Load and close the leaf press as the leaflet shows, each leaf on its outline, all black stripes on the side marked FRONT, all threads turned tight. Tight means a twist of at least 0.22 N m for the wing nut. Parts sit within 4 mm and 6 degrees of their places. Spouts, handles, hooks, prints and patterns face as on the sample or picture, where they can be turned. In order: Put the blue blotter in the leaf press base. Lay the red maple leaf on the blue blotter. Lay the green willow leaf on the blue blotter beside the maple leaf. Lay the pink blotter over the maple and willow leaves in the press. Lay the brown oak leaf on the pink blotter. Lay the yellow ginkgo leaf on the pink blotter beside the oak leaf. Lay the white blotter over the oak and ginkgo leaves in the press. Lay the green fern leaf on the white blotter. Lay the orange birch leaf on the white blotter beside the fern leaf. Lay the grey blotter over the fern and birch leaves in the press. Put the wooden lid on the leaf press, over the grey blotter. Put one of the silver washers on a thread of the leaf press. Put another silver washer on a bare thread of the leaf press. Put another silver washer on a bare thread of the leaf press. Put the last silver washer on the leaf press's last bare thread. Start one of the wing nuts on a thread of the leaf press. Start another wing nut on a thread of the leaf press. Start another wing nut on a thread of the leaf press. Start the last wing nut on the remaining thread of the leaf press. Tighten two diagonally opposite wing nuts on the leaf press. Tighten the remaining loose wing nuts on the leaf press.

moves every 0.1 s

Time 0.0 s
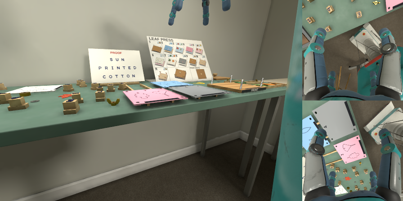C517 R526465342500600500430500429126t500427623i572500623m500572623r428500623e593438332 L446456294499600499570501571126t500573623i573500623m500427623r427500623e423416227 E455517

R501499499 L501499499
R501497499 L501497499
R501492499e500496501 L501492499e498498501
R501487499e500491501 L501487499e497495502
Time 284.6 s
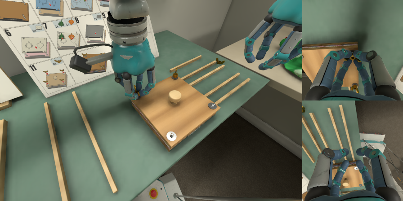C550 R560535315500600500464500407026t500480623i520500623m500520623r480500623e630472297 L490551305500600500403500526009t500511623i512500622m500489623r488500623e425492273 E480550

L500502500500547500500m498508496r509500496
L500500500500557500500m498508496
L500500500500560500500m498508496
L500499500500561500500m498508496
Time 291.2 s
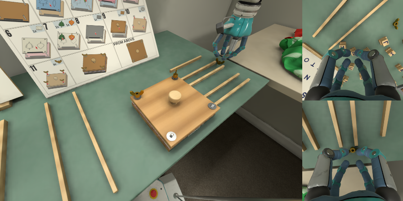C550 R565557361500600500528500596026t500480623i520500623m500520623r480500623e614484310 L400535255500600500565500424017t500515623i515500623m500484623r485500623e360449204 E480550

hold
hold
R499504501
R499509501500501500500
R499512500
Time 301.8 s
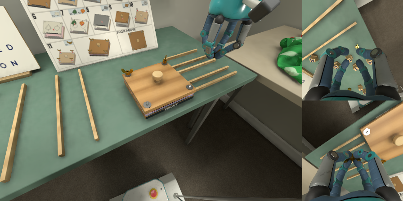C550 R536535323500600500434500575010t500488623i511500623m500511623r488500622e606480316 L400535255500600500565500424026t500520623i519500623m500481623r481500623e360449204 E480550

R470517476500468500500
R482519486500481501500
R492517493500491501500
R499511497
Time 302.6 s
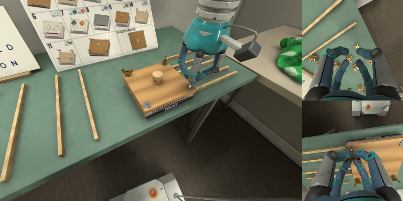C550 R524546315500600500409500542010t500488623i511500623m500511623r488500622e597488318 L400535255500600500565500424026t500520623i519500623m500481623r481500623e360449204 E480550

hold
R501503500
R501507500
R501508500
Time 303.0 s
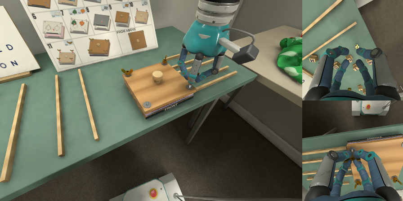C550 R524548315500600500410500543010t500488623i511500623m500511623r488500622e597488318 L400535255500600500565500424026t500520623i519500623m500481623r481500623e360449204 E480550

R500508499
R500506499
R500504499500504500500
R500503500500524500500
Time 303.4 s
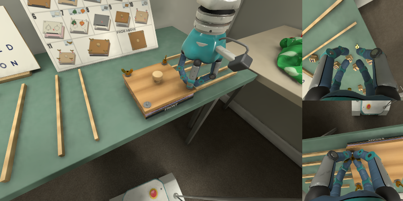C550 R524550315500600500410500543010t500488623i511500623m500511623r488500622e597490318 L400535255500600500565500424026t500520623i519500623m500481623r481500623e360449204 E480550

R500502500500547500500
R501501500500558500500
R501500500501560500500
R501499499501559500500
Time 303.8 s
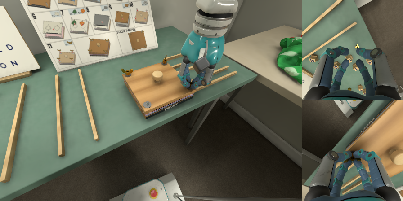C550 R524552315500600500468500595010t500488623i511500623m500511623r488500622e598496315 L400535255500600500565500424026t500520623i519500623m500481623r481500623e360449204 E480550

R501499499500560500500t500505497i493499497m499492496r507499497
R501499499500561500500e499520489
R501499499500561500500
R501499499500560500500
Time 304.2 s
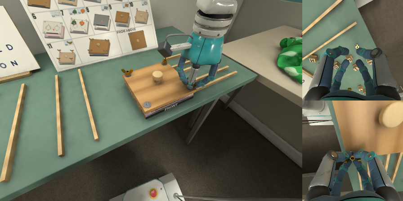C550 R525552315500600500544500590010t500488622i512500623m500511623r488500622e598503311 L400535255500600500565500424026t500520623i519500623m500481623r481500623e360449204 E480550

R500499499500560500500
R500499499501561500500e498510494
R501499499501560500500e500500500
R501498499500559500500e500501499
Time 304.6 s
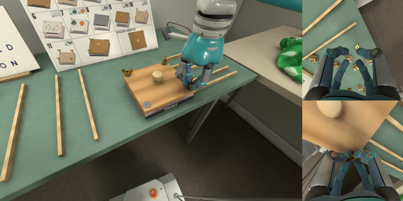C550 R525552315500600500598500521010t500488622i512500623m500511623r488500622e597507308 L400535255500600500565500424026t500520623i519500623m500481623r481500623e360449204 E480550

R501498499500560500500e500502499
R501499499500561500500e500499501
R500498499501561500500e500499500
R500498499501560500500e500501499
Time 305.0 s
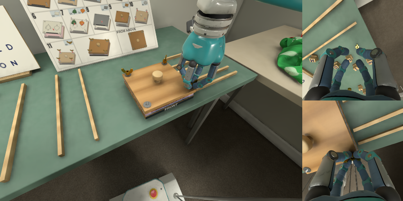C550 R525552315500600500571500429010t500488622i511500623m500511623r488500623e597508308 L400535255500600500565500424026t500520623i519500623m500481623r481500623e360449204 E480550

R500499499500560500500e500501499
R500499499500560500500e500502499
R500498499500560500500e500501500
R500498499501561500500e500499501
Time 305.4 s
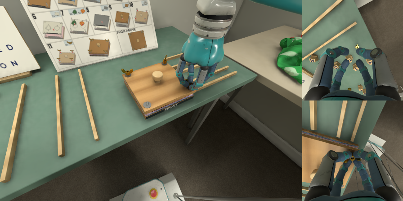C550 R525552315500600500489500401010t500488622i511500623m500511623r488500623e597508308 L400535255500600500565500424026t500520623i519500623m500481623r481500623e360449204 E480550

R500499499501561500500e500500500
R500499499500560500500e500501499
R500498499500556501500
R500498500500536500500
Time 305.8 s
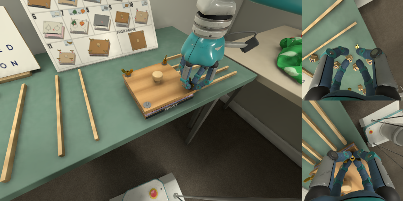C550 R525552315500600500423500437010t500488622i511500623m500511623r488500623e596510307 L400535255500600500565500424026t500520623i519500623m500481623r481500623e360449204 E480550

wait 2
R500499499
Rt500503499i494500497m500493497r506500497
Rt500501500i498500499m500498499r502500499
Rt500499500i501500500m500501500r499500500
Rt500498500i502500500m500502500r498500500
hold
